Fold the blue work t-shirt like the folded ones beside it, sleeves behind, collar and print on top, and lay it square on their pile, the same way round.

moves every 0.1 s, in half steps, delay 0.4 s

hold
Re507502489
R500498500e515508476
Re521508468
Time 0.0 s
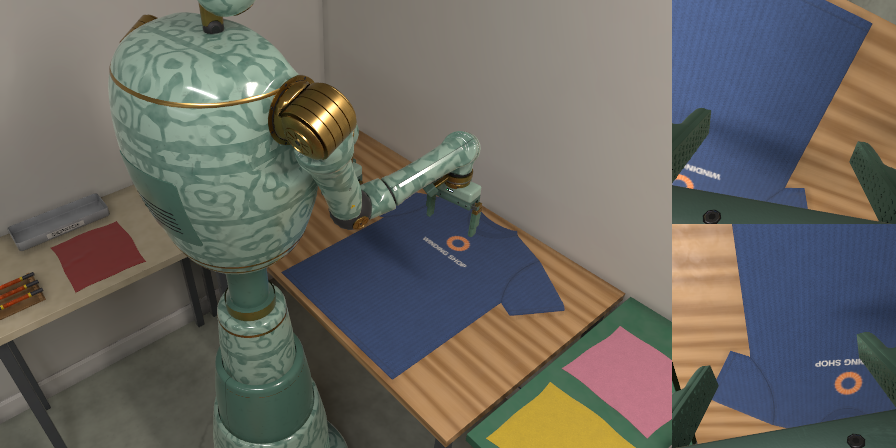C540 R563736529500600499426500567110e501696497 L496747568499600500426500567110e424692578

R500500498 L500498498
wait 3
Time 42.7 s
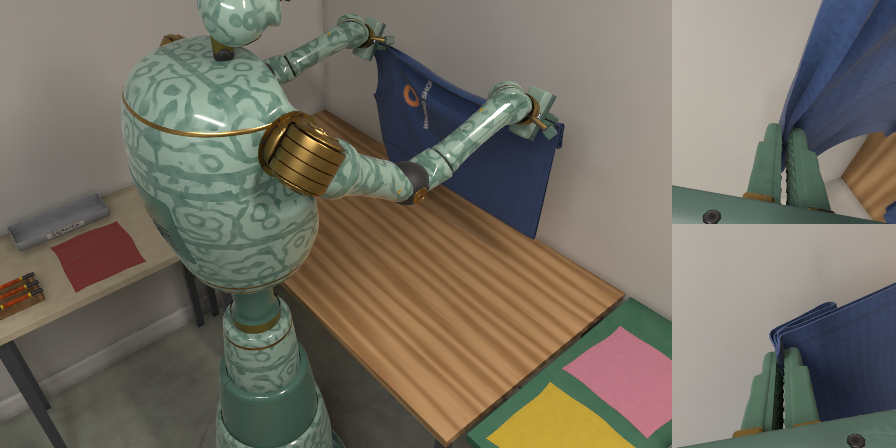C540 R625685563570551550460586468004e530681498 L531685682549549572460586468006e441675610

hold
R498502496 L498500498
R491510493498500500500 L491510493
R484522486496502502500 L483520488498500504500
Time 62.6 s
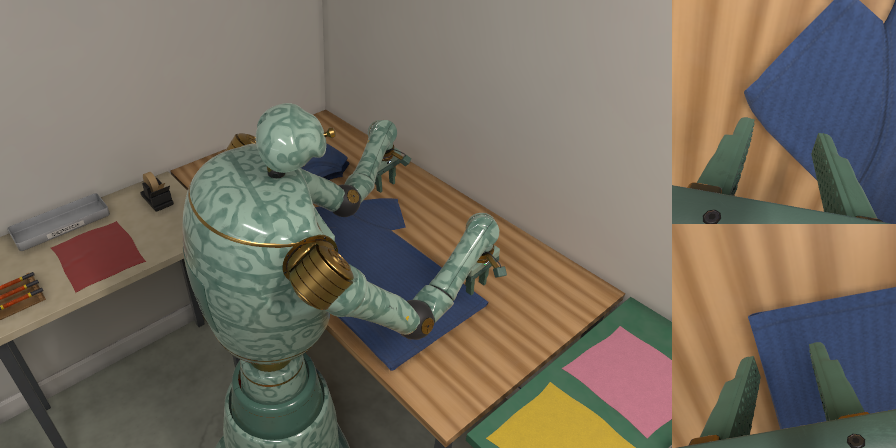C540 R587795532507600505423508437040e538764478 L534792647508599507422511438047e498753579

R506524503496500504500e495492525 L511530507496500504500
R504524504496500502500e491496525 L509530505498500502500
R502528502 L507532505
R502530500500500500500 L504534504500500500500
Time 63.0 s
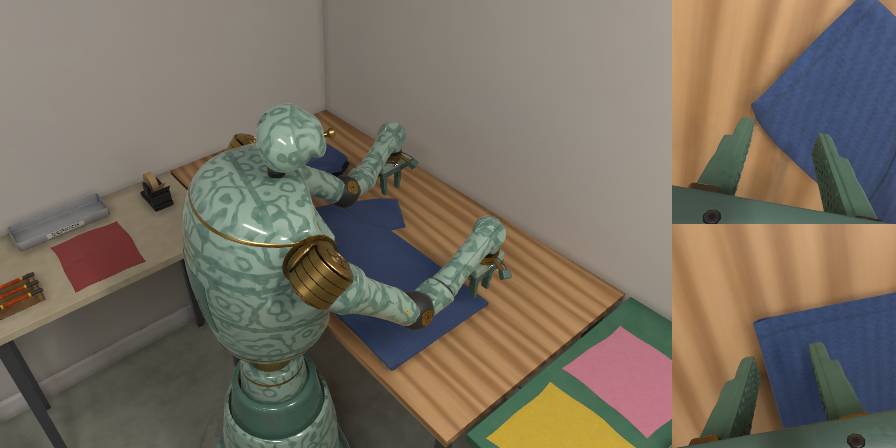C540 R590800533502600502422503437040e538762483 L538798649502600502422503438047e498751587

R502532500 L502536502
R500532500 L500536502
R500526500 L500528502
R500520500 L500520500
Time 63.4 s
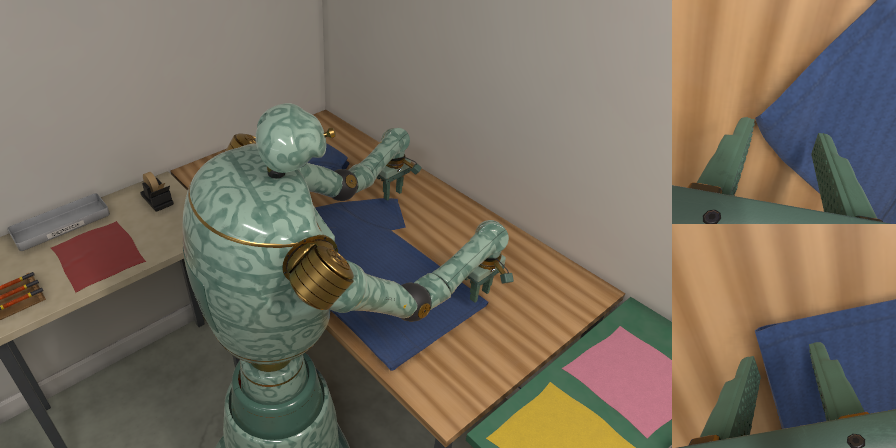C540 R591806534500600499423500437040e537760488 L540805651500600500422500437047e496750593

hold
hold
R500504500500500500503
hold
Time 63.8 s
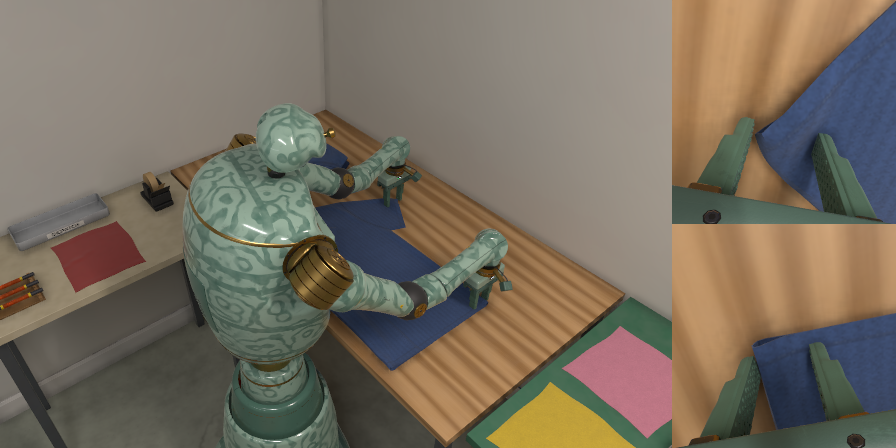C540 R592813534499600500422499437040e535761489 L540813651500600500422500437047e494751596

hold
hold
hold
R498504498500500500494 L498504498500500500492
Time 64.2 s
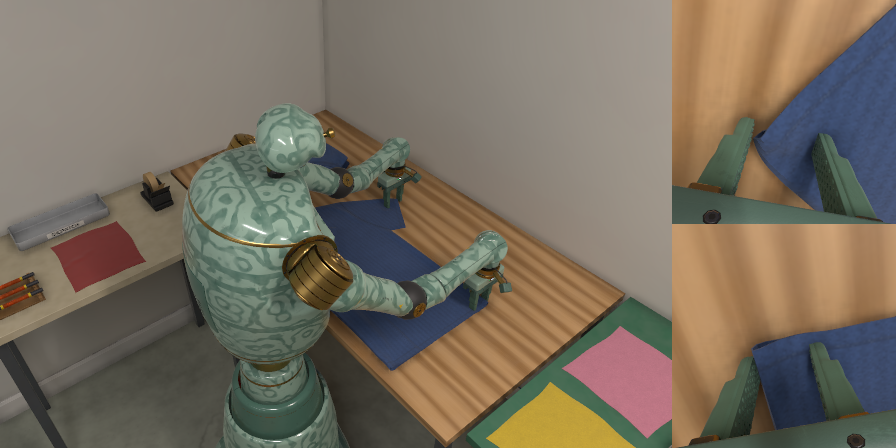C540 R592814534500600500422500437042e535761490 L540813651500600500422500437047e494751596

R496504496500500500488 L496506496500500500490
R496506496 L496506496500500498494
R496506496500500500493 L495506494500500500490
R495506494 L495506494
R496506496500500500496 L495506494500500500496
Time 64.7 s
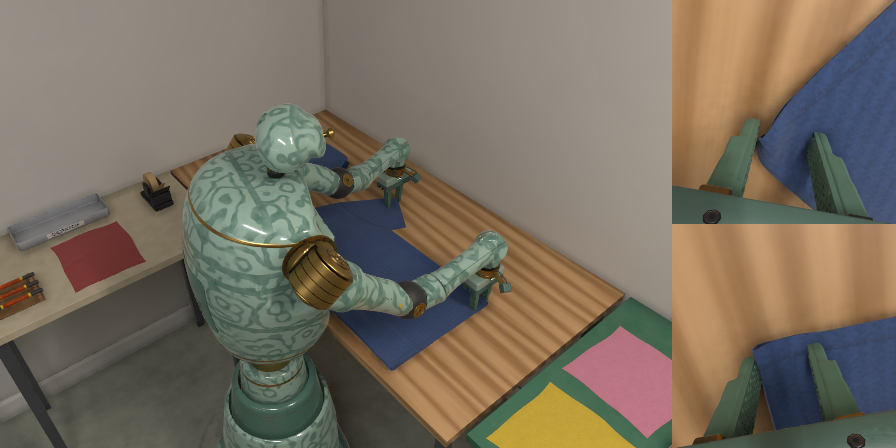C540 R591814534499600500422499437031e535761490 L540813651500600500422500437037e494751596

R493506495 L493506495
R495506494500500500494 L495506494500500500493
R495506494 L495506494
R496506496500500500495 L496506496500500500495
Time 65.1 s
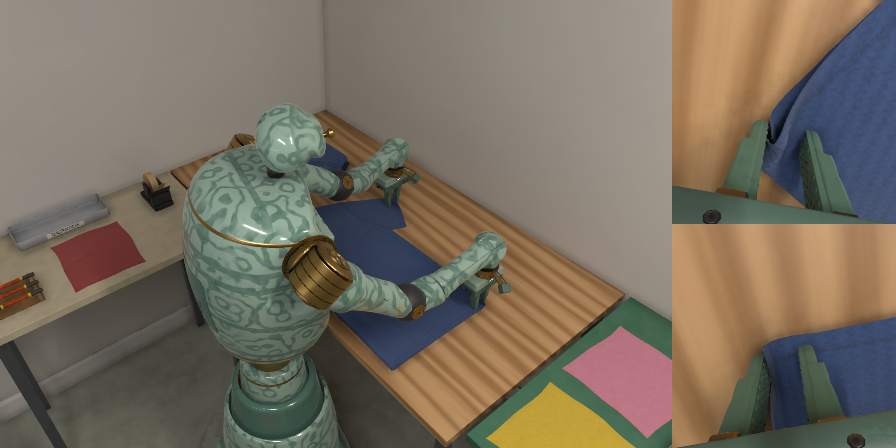C540 R591814533500600500422500437020e534762489 L539813651500600500422500437023e494752595

R495506494 L493506495
R495506494500500500497 L493506495500502500497
R493506495 L493506495
R495506494 L495506494500500500495
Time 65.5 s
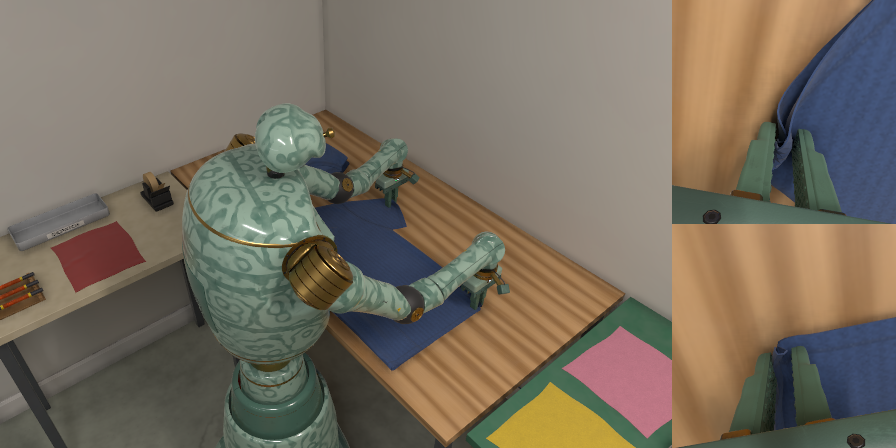C540 R590814532500600500422500437009e533763488 L538813650500600500422500437011e494753593

R495506494 L495506494
R495506494 L495506494
L495506494
hold
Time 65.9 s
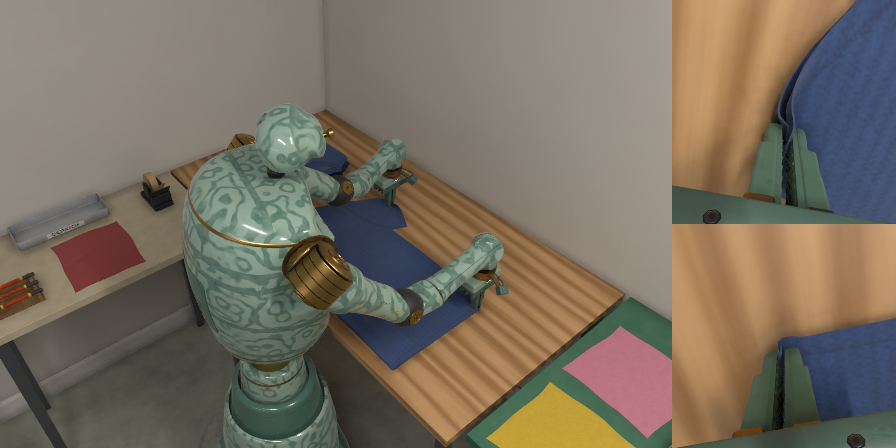C540 R589814532500600500423500437004e533764487 L537813649500600500422500438003e494754592

hold
hold
Le489508507
Le479516514
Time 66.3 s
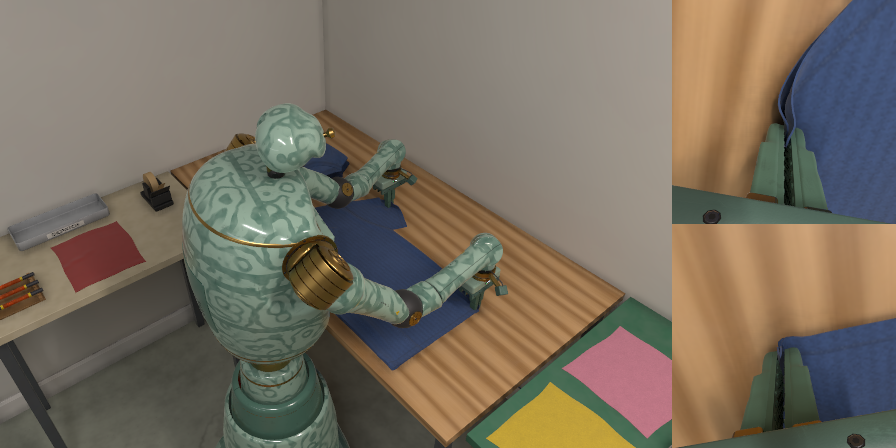C540 R589814531500600500423500437004e532765487 L537813649500600501422501437003e493755590

Le474520521
Le472520523
Le471518525
Le471516527
R498504496 L498498498
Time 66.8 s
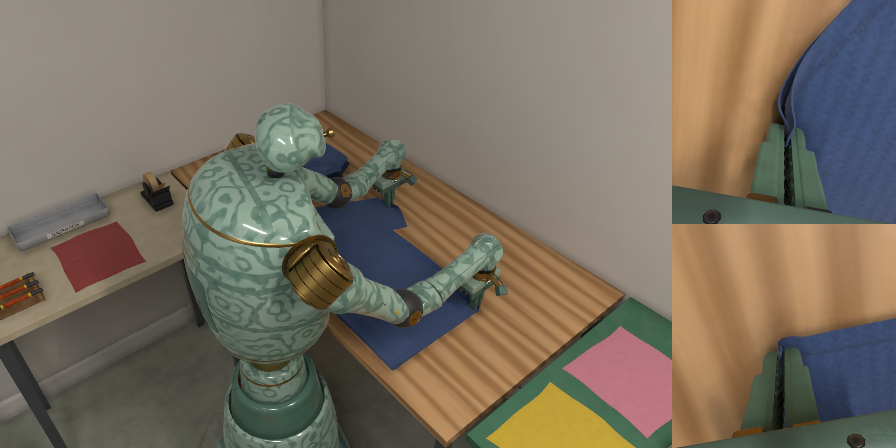C540 R589814531500600500423500437004e532765487 L537813649500600501422501437003e492757592

R498498496500502500500 L498488496500500498500e490508503
R498490496502502498500 L498472496502500496500e495508492
R498482496504500496500 L496458496502500496500e502506486
R498478496504500496500 L493452493502500496500
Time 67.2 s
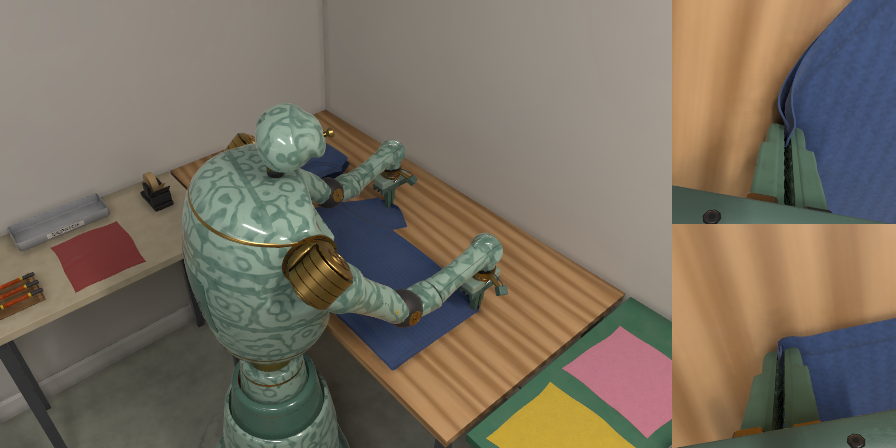C540 R589814531500600500423500437004e532765487 L537813649500600501422500437003e486760597

R498478498504502496500 L493452493504500496500
R498480496505502493500 L489454491506500495500
R493482495507500491500 L485456490507500493500
R493484495507500491500e490516479 L482456486507500491500
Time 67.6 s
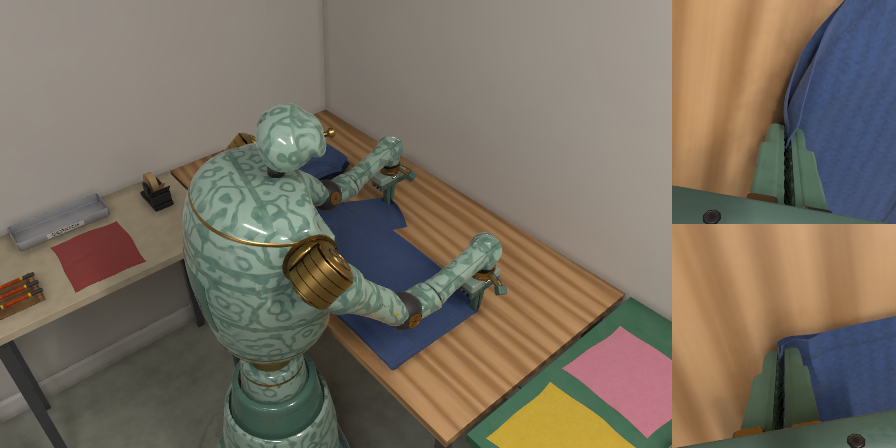C540 R588812531502600501422502437004e532766485 L536808648502600501422503437003e485762595

R493484495507500491500 L482456486507500491500
R493484495507500491500 L480458484507500491500
R491486495507500491500 L478462482507500493500
R491486495507500491500 L476464481507500493500
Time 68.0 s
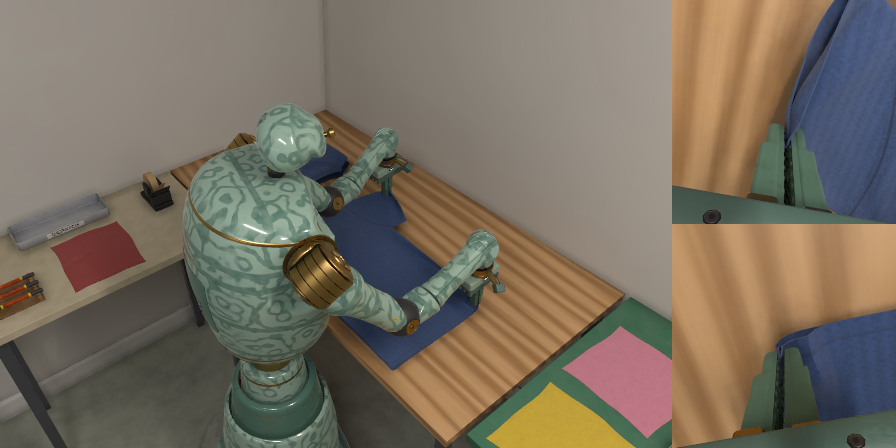C540 R588807530507600506422509438004e530769482 L534798646507600505422509438003e486763589

R491488493507500491500 L476466481507500491500
R491488493507500489500 L473466479507500489500
R491488493507500489500 L471468477507500491500e494508468
R491490493505500491500 L473474479505500493500
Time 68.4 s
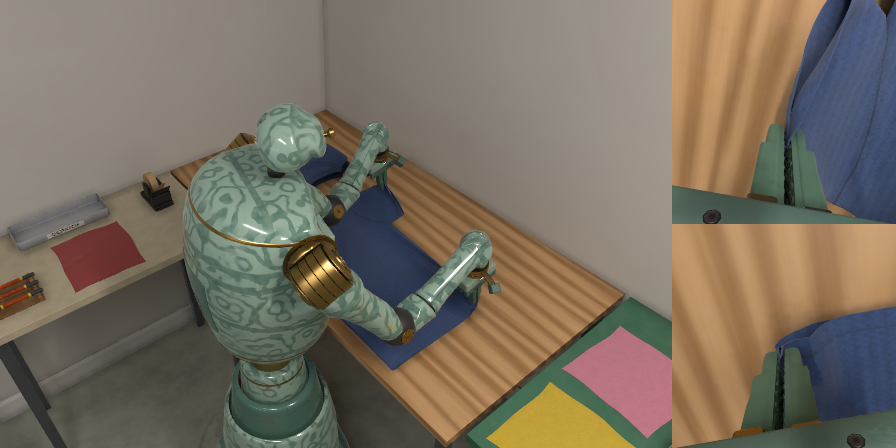C540 R586804529514598511423518439004e527772478 L530789643514598511423518439003e487765581

R493492493505500493500 L478482484505500493500
L487490491
R498498498 L495494494
hold
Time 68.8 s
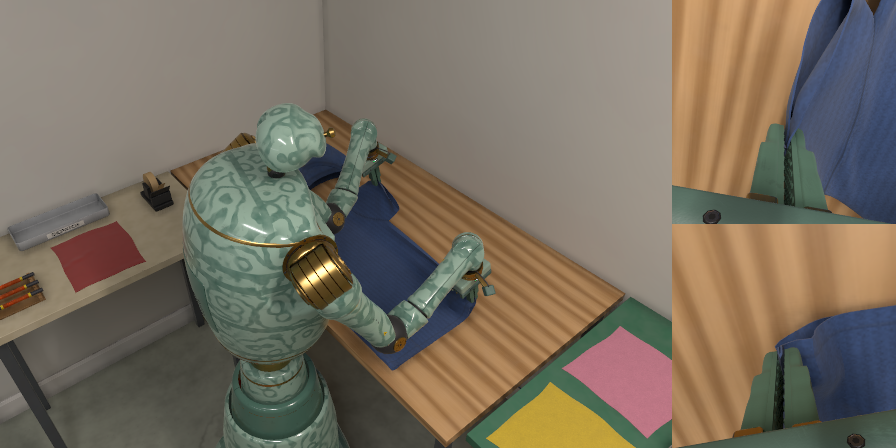C540 R584802528521596516425527440004e522776476 L524782638521596517425527440003e487767573

hold
hold
hold
hold
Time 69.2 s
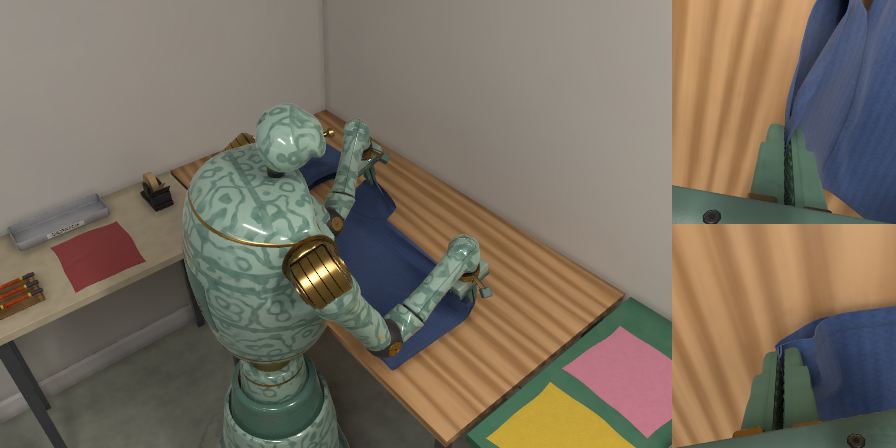C540 R584800527524595519425530441004e520777474 L521779636524595519426530440003e486767570

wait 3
R500500500
Re496494500 Le492500501
Re492488501 Le484498504
R498500500e488484503 Le478494504
Re484480504 Le474492503
Re483476506 L500502500e470490503
R500500498e481472506 Le468488506
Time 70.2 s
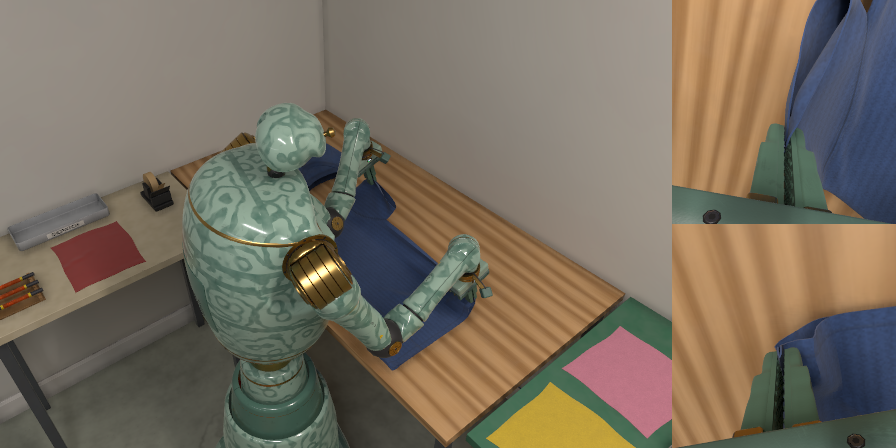C540 R584801527524595519425530441004e520777474 L521779636524595519426530440003e486767570

Re481468506 Le466486506
R500500500e481464506 Le462482506
Re481462506 Le462478506
Re483460506 Le462476506
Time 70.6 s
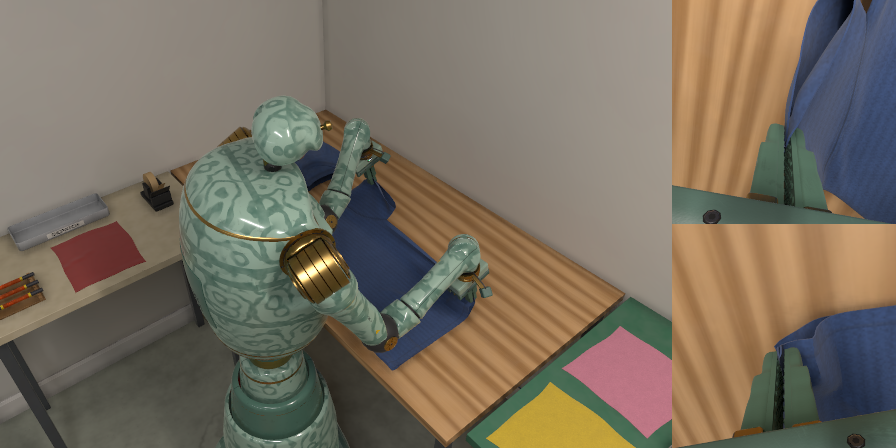C540 R584801527524595519425530441004e517772475 L521779636523595519426530440003e481765571

Re483458506 Le462474506
Re485458506 Le464472506
Re489458505 Le466472506
Re491458505 Le469470508
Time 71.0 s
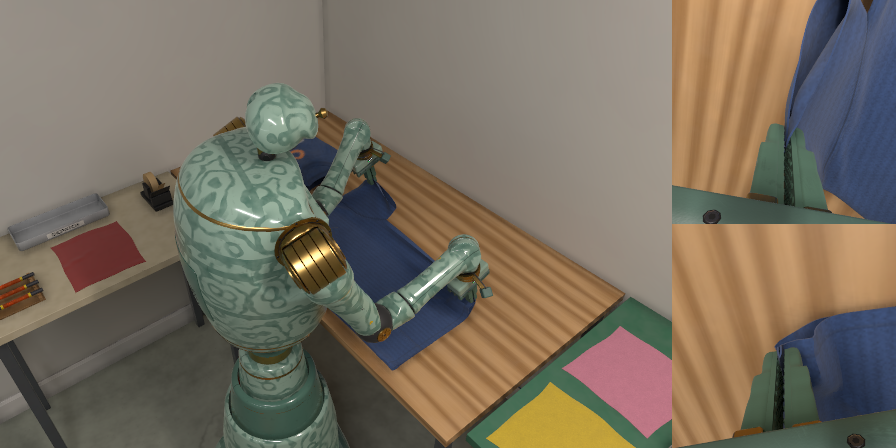C540 R584801527523595519425530441004e513765477 L521779636523595519426530440003e474761572

Re491456505 Le471468507
R500498498e492456505 Le473466507
Re494456505 Le473466507
Re496454504 L500498498e475466507
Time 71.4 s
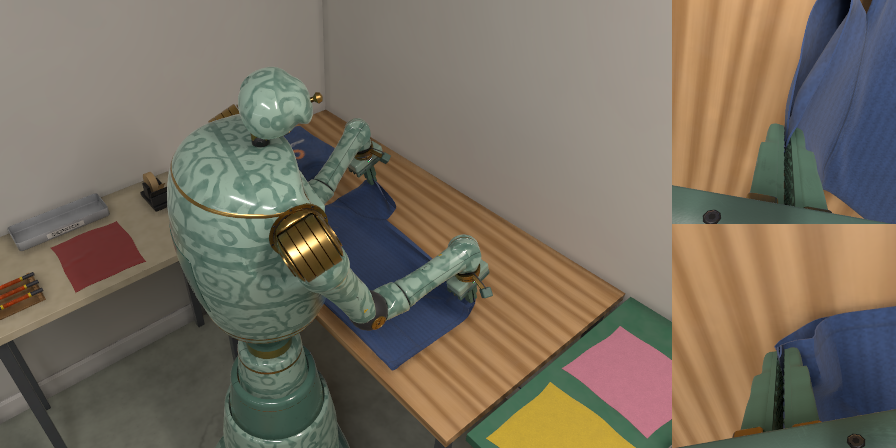C540 R584801527523595519425530441004e510755478 L521779636523595519426530440003e467755574

Re501454506 Le477466507
Re500458504 Le483468506
Re502466504 L500498500e486474504
R500496500e502472504 Le488478503
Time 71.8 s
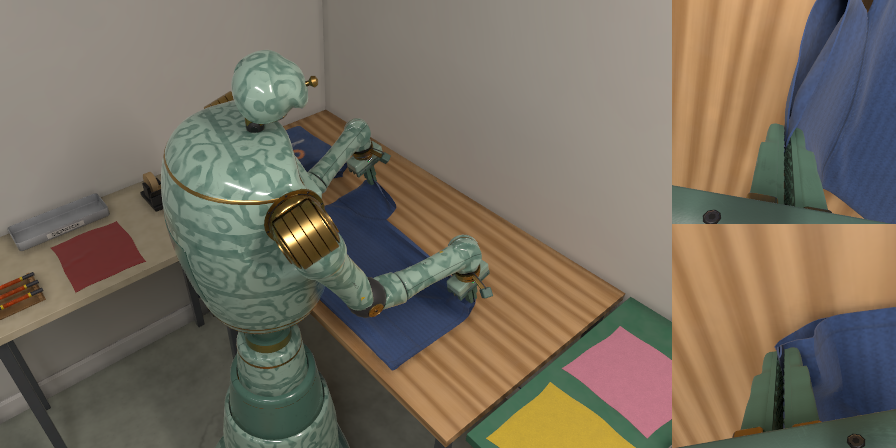C540 R584801527523595519425530441004e509745479 L521779636523595519426530440003e461748575

Re502478502 Le490482503
hold
R500498498e500490500 L498496500e496492500
hold
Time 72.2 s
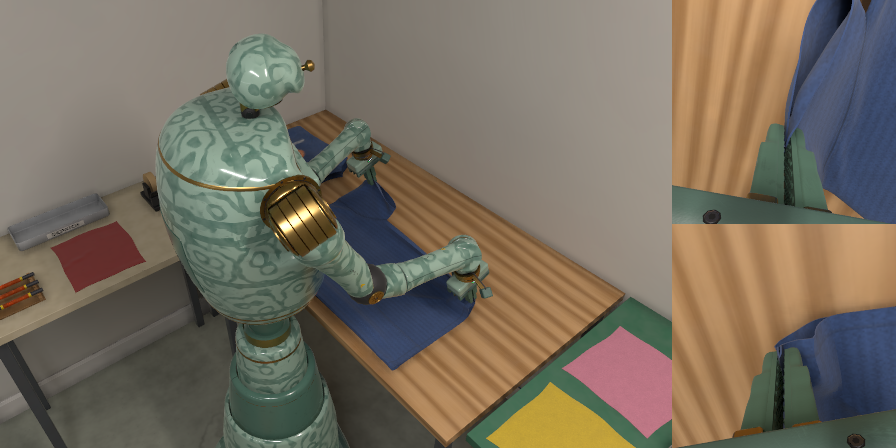C540 R583801527523595519425530440004e510736480 L521779636523595519426530440003e457741577

hold
hold
L500498500
hold
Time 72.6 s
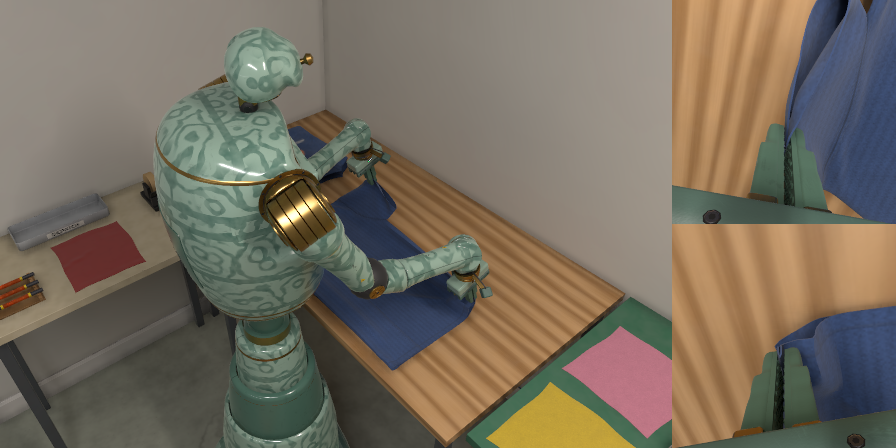C540 R583801527524595519425530440004e510733481 L521779636524595519426530440003e456738577

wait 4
R498494498500500498500 L491492493502500498500
R496488496502502496500 L482484486
R491482493502502496500 L473478477504500498500
R489478491501500494500 L467476472504500496500
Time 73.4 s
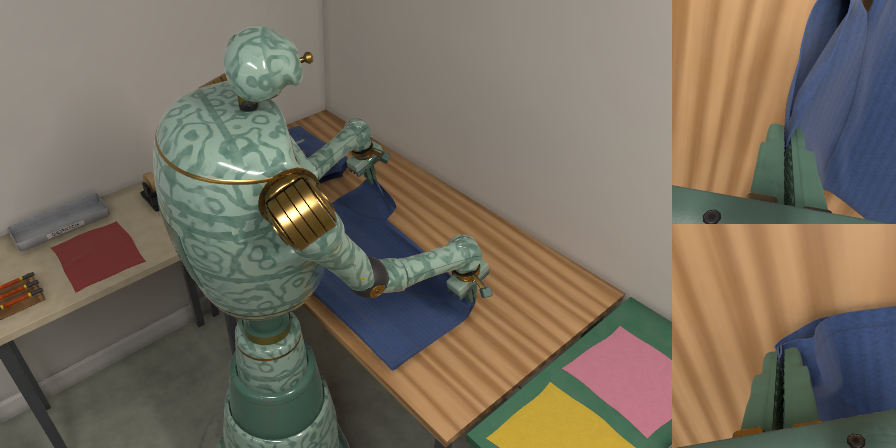C540 R583801527524595519426530440004e510732481 L521779636524595519426530440003e456738577

R489480489501500494500 L462476470504500496500
R489484489501502494500 L460480470504500496500
R489490489501502494500 L460486470504500496500e460512466
R487494491499500494500 L460490468504500496500e449512477
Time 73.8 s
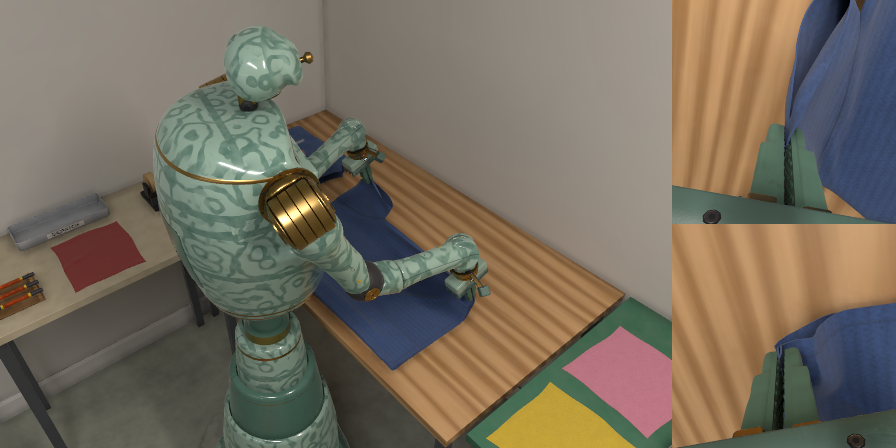C540 R582798526526595519426533441004e507734480 L517776632525594521426533441003e453739573

R487496489499500494500e478512484 L458492468504500496500e440512485
R487496489501502494500e481512478 L458494468e434508489
R487496489501502494500 L458496468502500496500e438504485
R487498489499502494500 L460498466504500496500e436502481
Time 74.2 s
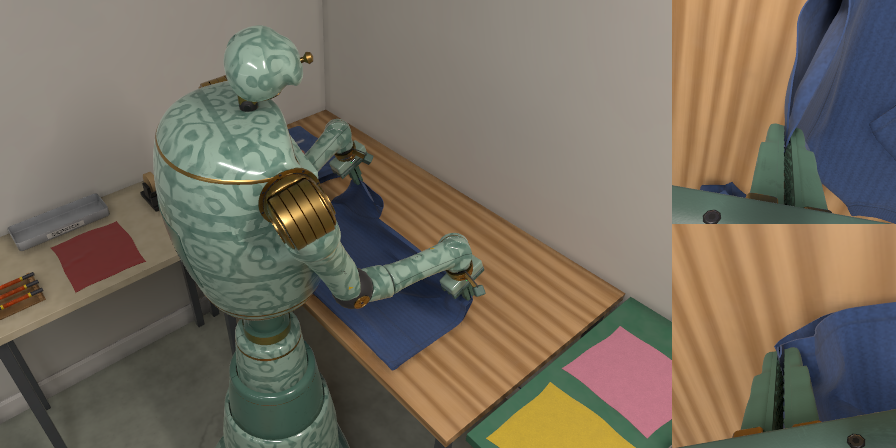C540 R580795524531593520427537442004e502737477 L509772626529593523427537442003e446742565

R487500489499500494500 L458502466e437500479
R485500490499500494500e484510480 L458504466502500498500e441498474
R485502490500502496500 L458508466502500496500
R487504487500502496500 L458512466
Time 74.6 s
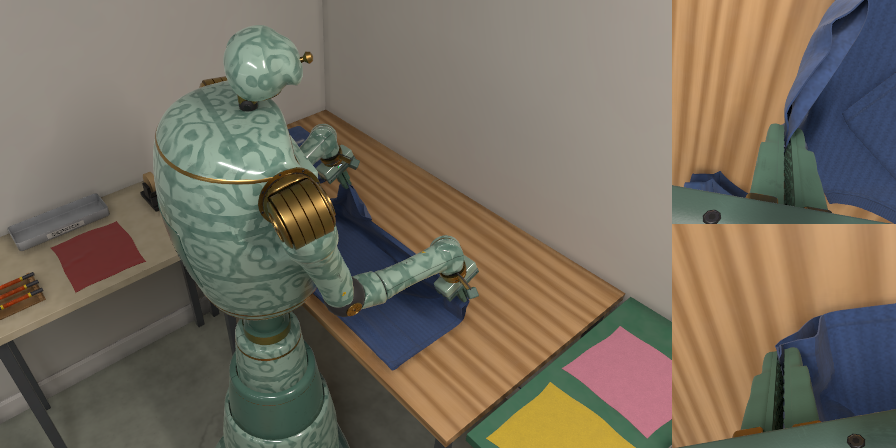C540 R577794522535591520428540443004e497739473 L500771619532591525429540443003e432744561

R487504489502502496500e482506484 L460514468502500498500
R487506491502502496500e486506479 L460516470504500498500
R489508489500500496500 L460520470
R489508489500500496500 L460522470502500496500
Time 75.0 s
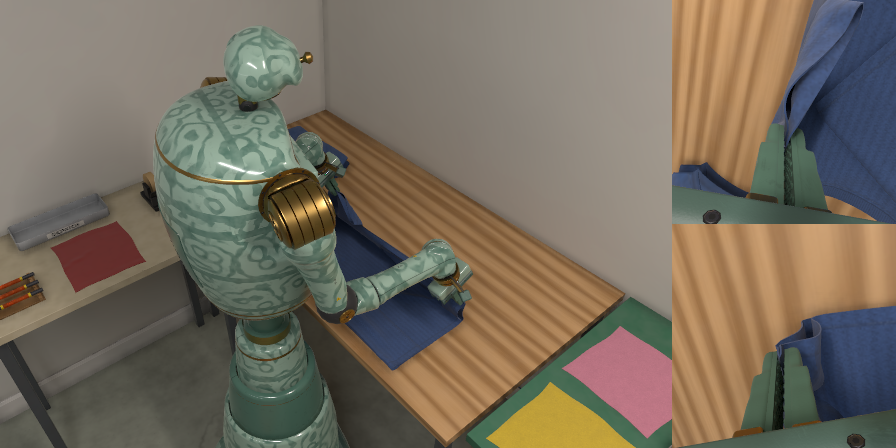C540 R574795520539590519429542443003e493741470 L491772611533590527430543443003e419743555

R489510491502502496500 L463526472502500496500
R489510491502502496500 L465528472
R489512491502500496500e486504485 L467532473504502498500e446472486
R489514491502500496500e490504481 L469534475504500496500e449472490
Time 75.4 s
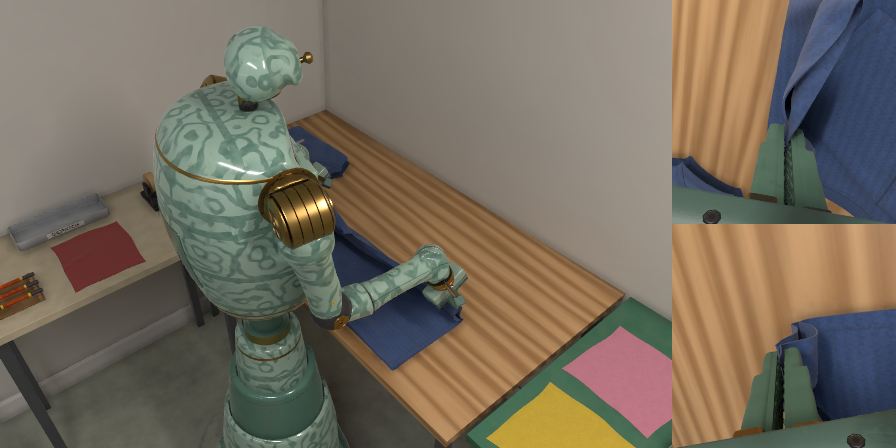C540 R571796517542589519430545444003e489742467 L482776605535589528430545444003e406740549

R491514493500500496500e490502485 L469536475502500496500
R491514493500502496500 L471538477502500496500
R491516493502502496500 L476542481
R491518495502500496500 L478544482504500498500
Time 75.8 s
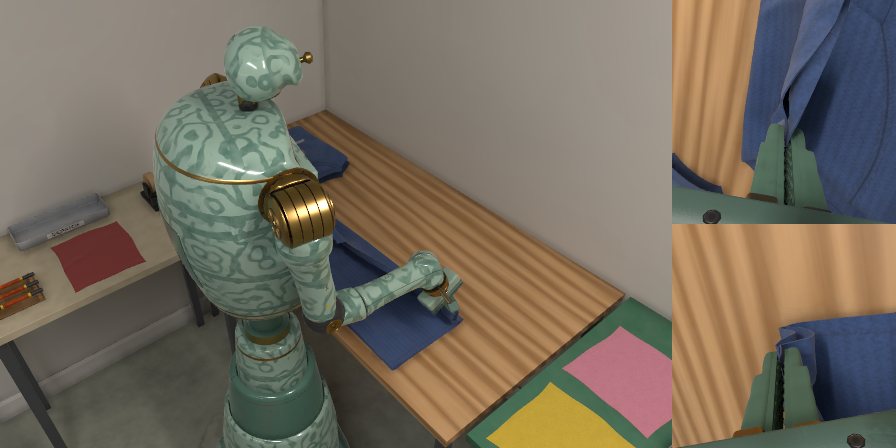C540 R569799515544587520431547445003e486743465 L475783599537588530431547445003e395735544

R493518495502500496500 L480546484504500498500
R495518494 L482546486
R496516496502500498500 L487538489502500498500
R498510498 L491528493
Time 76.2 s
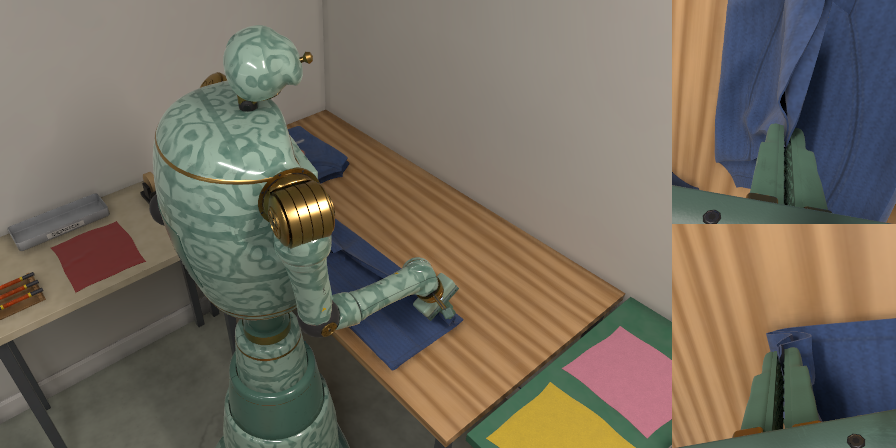C540 R567802514547586520432550446003e483744463 L469791594539587531432549446003e387729542

L496514496
R500502500
hold
hold
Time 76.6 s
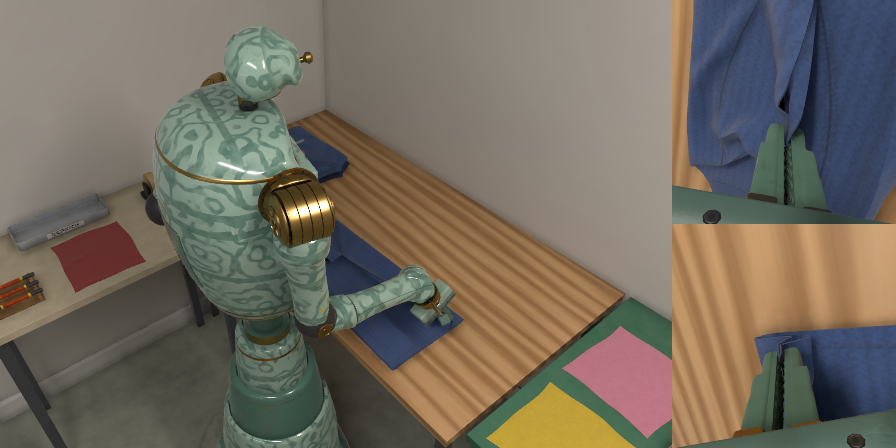C540 R566806513549585521433552446003e481744462 L465800591540586533433552447003e385728540

L500500500
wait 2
R496500496e501502492 L498502498
R493500495e498502486 L493504495500500498500
R489502491498502498500e492502487 L489508491
R487502487e487500491 L487510489
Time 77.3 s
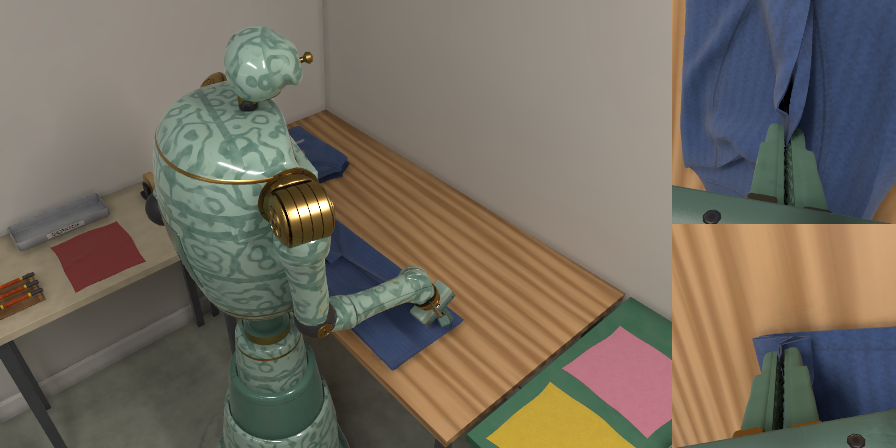C540 R566806513549585521433552446003e481744462 L465802591540586533433552447003e385728540

R484504486498502498500e483500494 L485512490502500498500
R485504488498502498500 L487510489
R484506486 L487510487
R487506487 L487512487
